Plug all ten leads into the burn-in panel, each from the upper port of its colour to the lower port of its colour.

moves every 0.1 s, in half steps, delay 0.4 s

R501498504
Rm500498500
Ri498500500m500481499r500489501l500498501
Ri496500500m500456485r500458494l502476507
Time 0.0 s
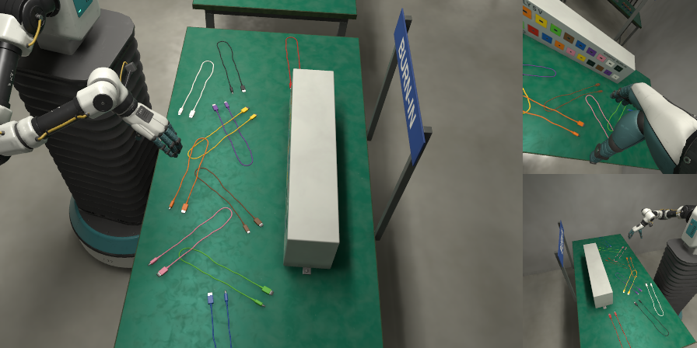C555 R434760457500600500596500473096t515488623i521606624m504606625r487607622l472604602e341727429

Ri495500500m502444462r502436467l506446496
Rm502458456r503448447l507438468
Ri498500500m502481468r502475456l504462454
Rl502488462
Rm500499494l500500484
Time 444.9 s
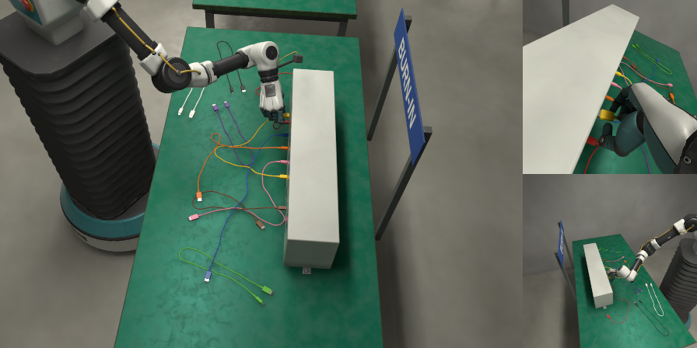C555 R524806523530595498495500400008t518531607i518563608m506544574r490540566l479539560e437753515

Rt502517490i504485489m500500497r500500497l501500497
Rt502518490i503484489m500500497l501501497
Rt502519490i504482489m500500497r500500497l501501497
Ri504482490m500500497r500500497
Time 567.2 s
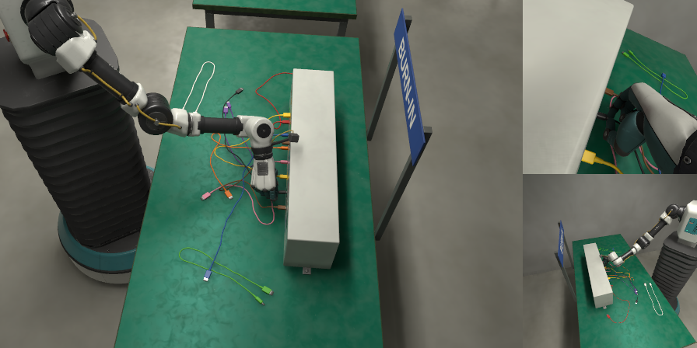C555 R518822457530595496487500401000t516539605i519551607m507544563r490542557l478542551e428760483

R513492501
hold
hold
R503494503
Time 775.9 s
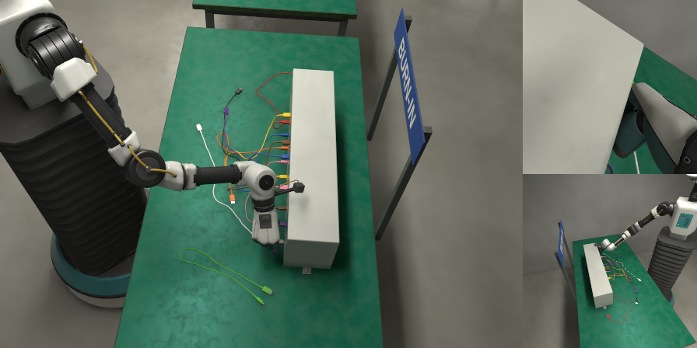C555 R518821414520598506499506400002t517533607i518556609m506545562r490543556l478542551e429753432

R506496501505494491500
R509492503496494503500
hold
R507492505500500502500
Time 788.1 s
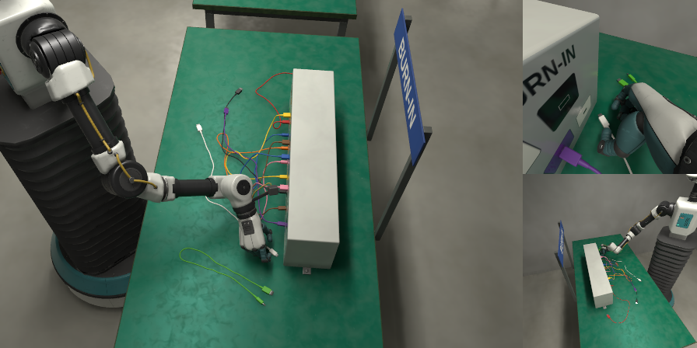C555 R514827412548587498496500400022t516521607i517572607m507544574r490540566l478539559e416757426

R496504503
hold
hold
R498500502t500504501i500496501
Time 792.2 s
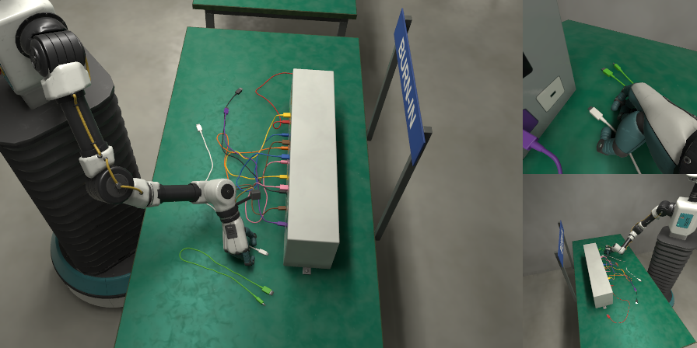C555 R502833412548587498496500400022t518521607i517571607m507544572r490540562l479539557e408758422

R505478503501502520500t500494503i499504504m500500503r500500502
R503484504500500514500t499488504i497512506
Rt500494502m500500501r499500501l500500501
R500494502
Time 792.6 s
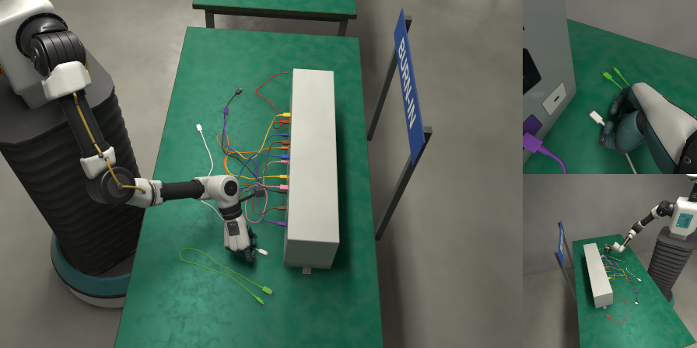C555 R502828412541591498495500400000t518536602i519557602m506544571r491541563l479540557e410755420

Rt500499501r500500501
hold
R502498502t500499500i500501500
R514510500498502500500
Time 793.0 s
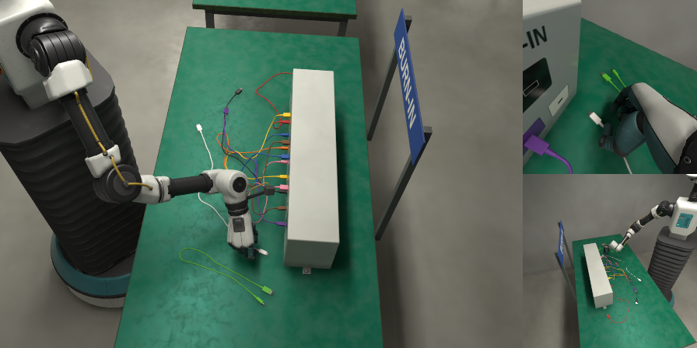C555 R503826412531595499495500400012t517528606i517565607m506544574r490540565l479539559e414753419

R524522498498504502500
R522528501
R514526502500502502500
R505524503
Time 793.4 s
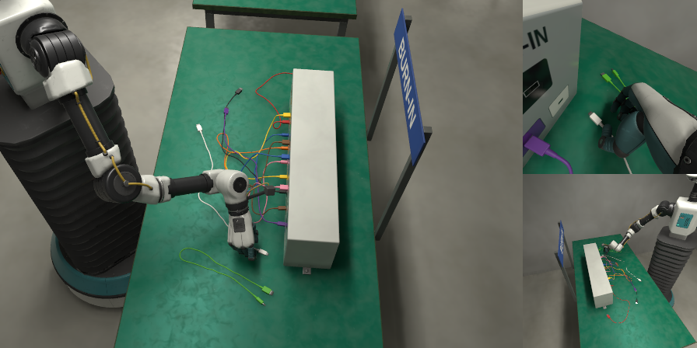C555 R503826412531595499495500400013t518527607i517567608m506544574r490540566l479539559e414753420

R500520502
hold
R496508501
Rt499499501
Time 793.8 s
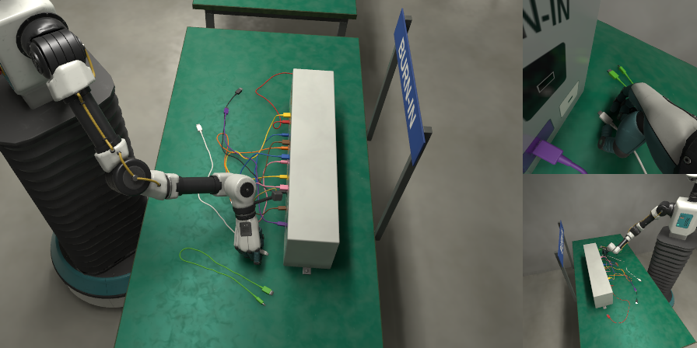C555 R507831411530595498493500400015t518526607i517568608m506544574r490540566l479539560e418758429

Rt498499501
hold
Rt499504501i500496501
hold
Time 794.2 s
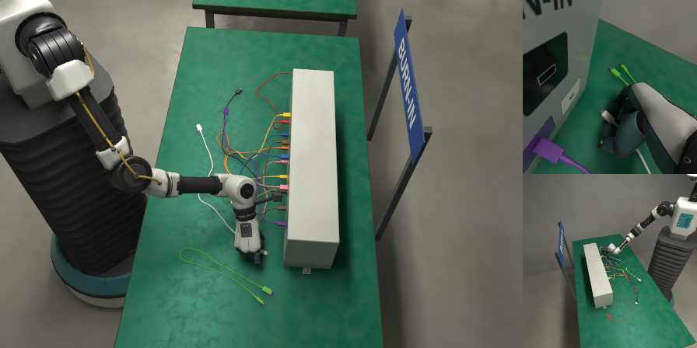C555 R507833412530595498493500400014t518527606i517567607m506544574r490540566l479539560e419759431

hold
Ri501496501
Rt500503501i501495501
Rt499499501
Rt499497500i500495500
Ri500495500
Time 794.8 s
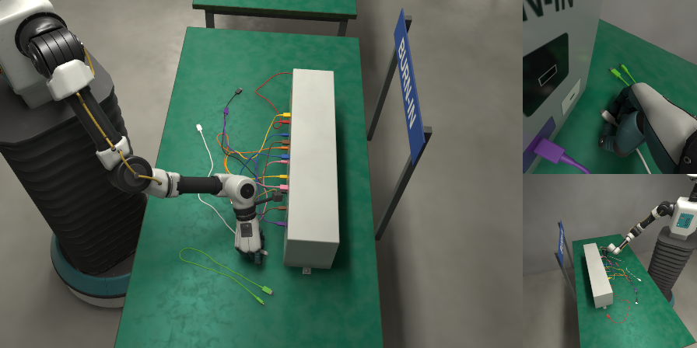C555 R508833412530595498493500400011t518528606i518564607m506544574r490540566l479539560e419759431

Rt499498501i500495500
hold
Ri500496501
Ri500496501
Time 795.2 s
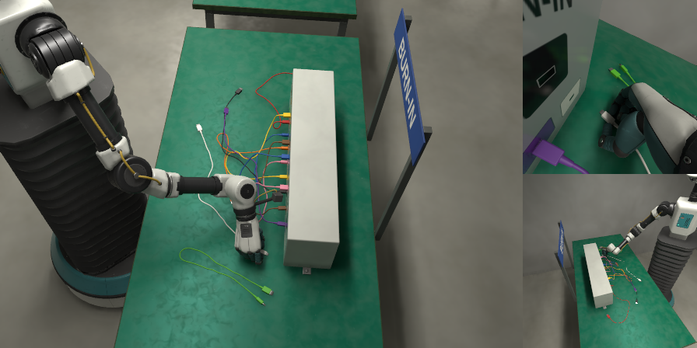C555 R507833411530595497493500400009t518528605i518560607m506544574r490540566l479539560e419759431

Ri500500501
Rt500507498i501495496m500500499r500500499l500500499
R497508505t501515495i503488492m500500497r500500497l501500497
Rt502520492i504483489
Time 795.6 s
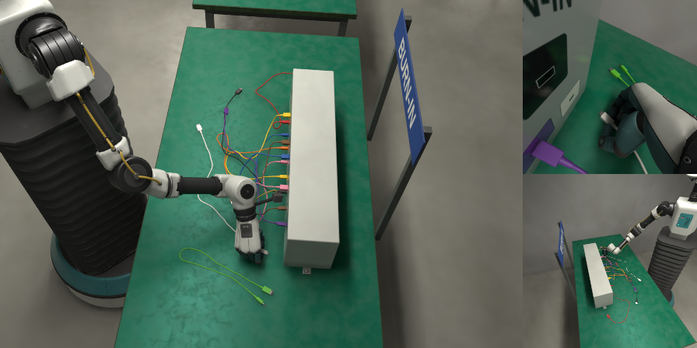C555 R507833411530595498493500400007t518527605i519556607m506544574r490540566l479539560e419759431

R496498499t501517492m500500497r500500497
R496486499t501518490i504480487m500500497r500500497l501500498
R498466498m500500497l500500498
R500440502t501516490i504481487m500500497r500500497l500500498
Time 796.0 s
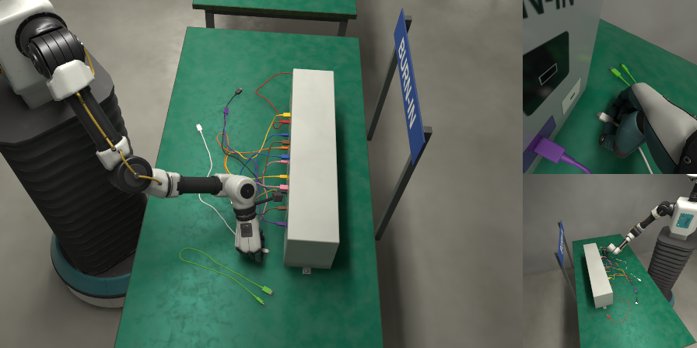C555 R508833412530595498493500400003t518531605i519555607m506544572r490540564l479539558e419759431

R495426509500498500500t501511492i503485489m500500497r500500497l500500498
R493426519500496502500t500507494i502488492m500500497l500501498
R493454521t501509493i503486490m500500497r500501497l500501498
R498500516t501511492i503484489m500500497l500501498
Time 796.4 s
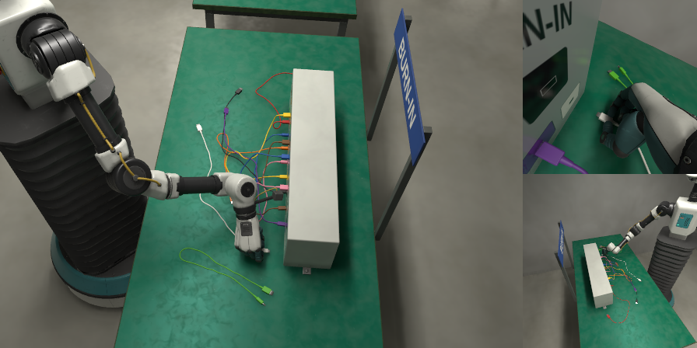C555 R507829411530595498493500400002t518533607i519555609m506544568r491540561l479539555e418758428

R497526509500500502500i503485490l500501498
Rt500506495i502489493m500501498r499501499
R500502502l500501499
Rr499501499
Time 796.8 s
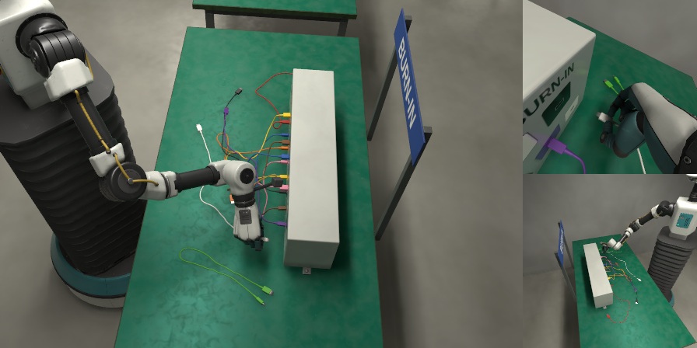C555 R506818414529596498495500400002t518533607i519555609m506544565r491541558l479540553e418751419

Rr500502499
hold
hold
R498496502
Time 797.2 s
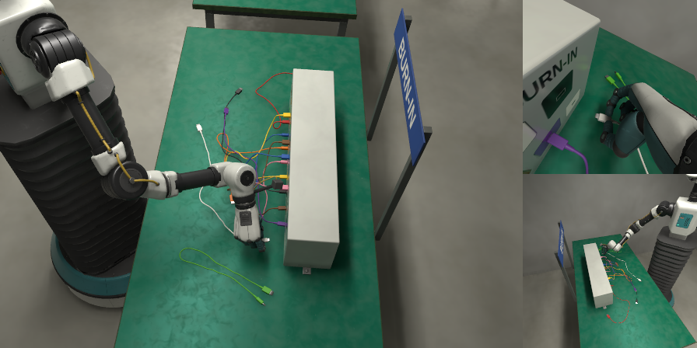C555 R506822415529596499495500400002t518533607i523555609m506545562r490541556l478541551e418754422

hold
Rt503506495i497489492
hold
hold
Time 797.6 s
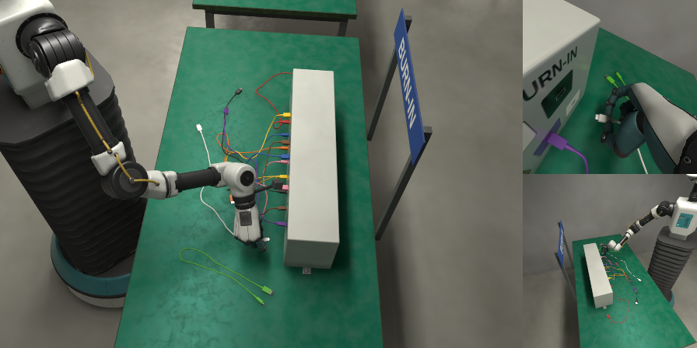C555 R506822415529596499495500400002t517533607i524555609m506545562r490543556l478542551e418754422

Ri502489493
hold
hold
Rt499506495i496488491
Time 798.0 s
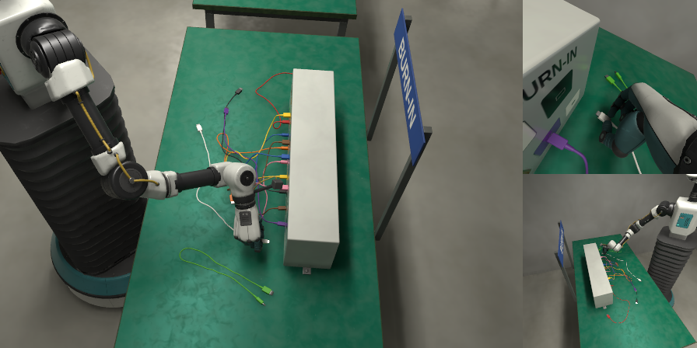C555 R506822415529596499495500400002t520533607i518555609m506545562r490543556l478542551e418754422

hold
hold
Rt501506495i501489493
hold
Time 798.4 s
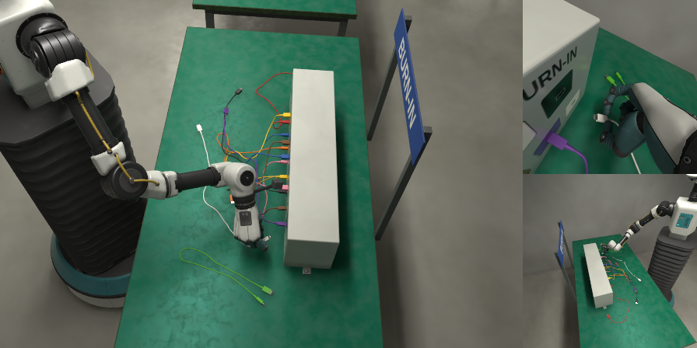C555 R506822415529596499495500400002t518533607i527555609m506545562r490543556l478542551e418754422

hold
hold
Ri497488491
hold
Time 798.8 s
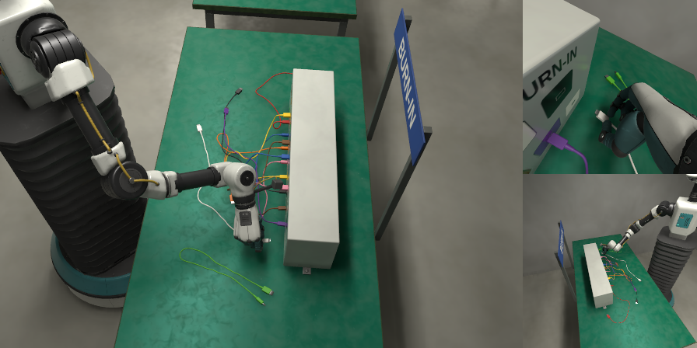C555 R506822415529596499495500400002t520533607i521555609m506545562r490543556l478542551e418754422

hold
Rt501506496i501489493
hold
hold
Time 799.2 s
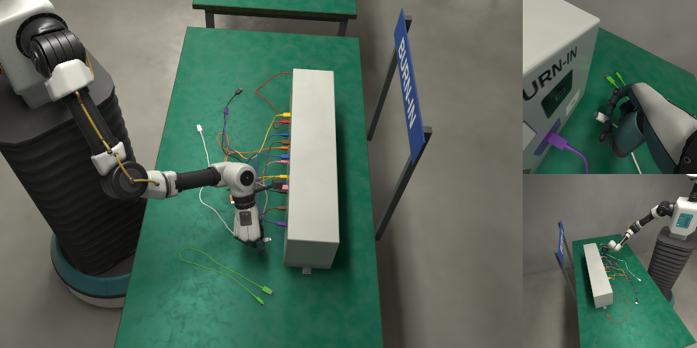C555 R506822415529596499495500400002t519533607i523555609m506545562r490543556l478542551e418754422

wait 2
R496498499500492500500
R491502493500484500500
R484508488500474498500
R480512487500470498500
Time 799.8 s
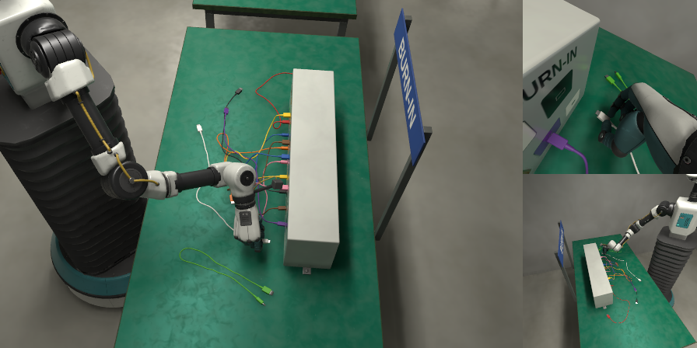C555 R506822415529596499495500400002t521533607i519555609m506545562r490543556l478542551e418754422

R479512485500466498500t498506495
R482512487500466500500
R484514488500468500500
R487516492500472500500
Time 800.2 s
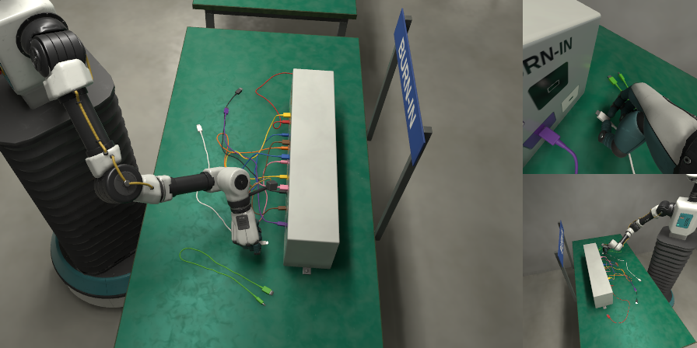C555 R504824413529596502507500400002t521533607i519555609m506545562r490543555l478542551e415752418

R493518495500482500500
R502518500500490500500
R507518503
R507518507t498505496i502492495
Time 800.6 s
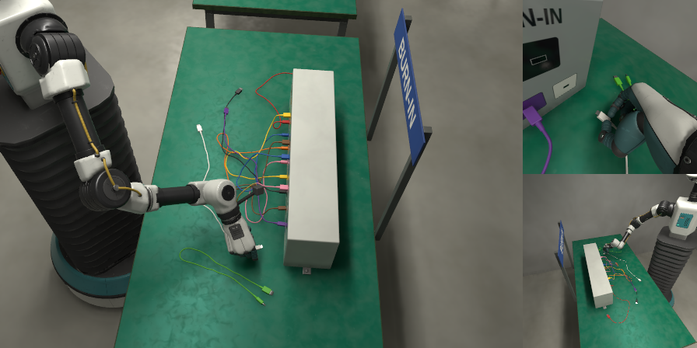C555 R501827411528596509530500405002t521533607i519555609m506545562r490543556l478542551e410746410

R505510505t499502499i500497499
Rt500499500i499501500
Rt500496500i499503500
Rt500494500i499505500
